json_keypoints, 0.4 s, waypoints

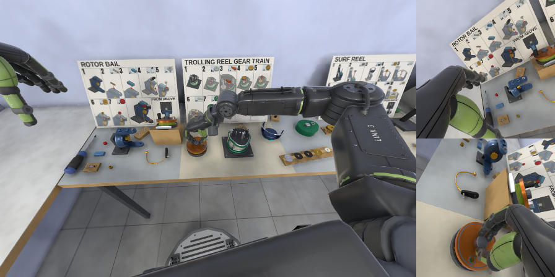R 472 -53 50, -1 1 -100, 48 88 0, 16, tips 15 32 123, 23 64 125, 6 62 124, -9 40 58, -21 40 53. L 416 261 328, 0 0 -100, -100 0 0, 96, tips 15 12 123, 21 -106 124, 4 -106 125, -13 -107 122, -28 -104 102. Base. Camera 97 -16 497, 64 -14 -75, -22 -98 0
{"right": {"points": [472.3, -54.1, 170.2, 463.1, -68.6, 50.2, 480.1, -37.4, 50.3], "thumb": [15.1, 32.3, 123.4], "index": [23.3, 63.8, 125.0], "middle": [6.1, 62.1, 124.4], "ring": [-9.4, 40.4, 58.1], "little": [-21.3, 40.4, 52.8]}, "left": {"points": [416.4, 261.4, 448.4, 358.1, 261.2, 328.6, 474.1, 261.4, 328.3], "thumb": [15.1, 12.0, 123.1], "index": [21.1, -105.7, 124.2], "middle": [4.0, -106.2, 125.3], "ring": [-12.5, -106.9, 121.5], "little": [-28.1, -104.4, 102.2]}, "base": [0.0, 0.0, 0.000]}

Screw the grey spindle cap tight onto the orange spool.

{"right": {"points": [471.9, -53.4, 166.7, 461.1, -57.8, 46.8, 479.5, -48.0, 46.6], "thumb": [16.9, 49.0, 117.9], "index": [22.2, 56.3, 122.9], "middle": [5.9, 54.5, 121.6], "ring": [-10.4, 41.7, 56.8], "little": [-21.2, 41.2, 51.4]}, "left": {"points": [416.9, 261.2, 448.4, 358.6, 261.2, 328.6, 474.6, 261.4, 328.2]}}
